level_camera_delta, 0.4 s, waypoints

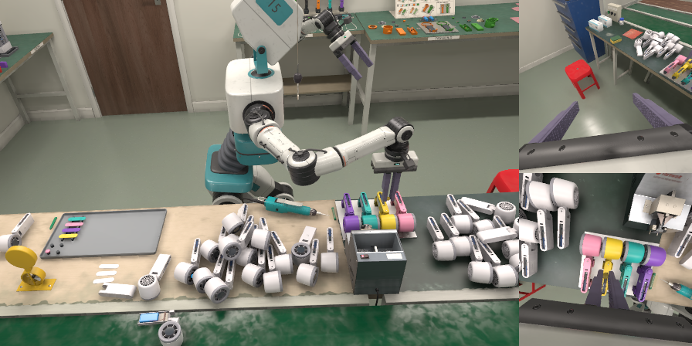R 367 900 1004, 1 100 1, -100 1 -1, 13. L 384 707 1569, 61 71 -36, -51 0 -86, 128. Base. Camera 1752, -4 61 79, 100 6 0

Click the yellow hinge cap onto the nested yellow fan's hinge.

R494505483500500500491 L500500500500501500500 B500500500
